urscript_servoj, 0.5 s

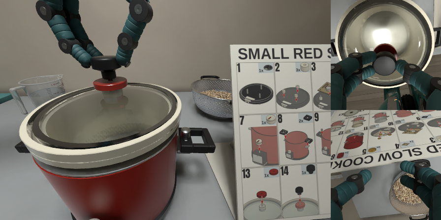R joints 91 89 -64 101 105 -99 -49, 437 -373 302, 0 0 -100, 11 99 0, 40, tips 0 -29 146, 12 28 147, -12 28 146. L joints 105 49 -72 112 -76 91 -17, 380 56 258, 0 1 -100, -23 -97 0, 26, tips 0 22 145, 12 -21 146, -12 -22 146. Torso joints 474. Base. Head -4 29. Camera 198 -6 273, 87 -6 -48, -7 -100 0
servoj([1.5862, 1.5504, -1.1101, 1.7568, 1.8300, -1.7226, -0.8532]) # right
rq_move(173) # right
set_thumb([0.000, -0.029, 0.146]) # right
set_index([0.012, 0.028, 0.147]) # right
set_middle([-0.012, 0.028, 0.146]) # right
servoj([1.8384, 0.8545, -1.2596, 1.9541, -1.3305, 1.5828, -0.3012]) # left
rq_move(202) # left
set_thumb([0.000, 0.022, 0.145]) # left
set_index([0.012, -0.021, 0.146]) # left
set_middle([-0.012, -0.022, 0.146]) # left
set_torso([0.474])
set_base([0.000, 0.000, 0.0000])
set_head([-0.0689, 0.5047])

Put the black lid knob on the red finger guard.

servoj([1.5892, 1.5532, -1.1076, 1.7579, 1.8313, -1.7245, -0.8530]) # right
set_thumb([0.000, -0.029, 0.145]) # right
set_index([0.012, 0.028, 0.146]) # right
servoj([1.7743, 0.8372, -1.1777, 1.9655, -1.3671, 1.6445, -1.4714]) # left
rq_move(231) # left
set_thumb([0.000, 0.019, 0.144]) # left
set_index([0.012, -0.019, 0.146]) # left
set_middle([-0.012, -0.019, 0.145]) # left
set_base([0.000, 0.000, -0.0003])
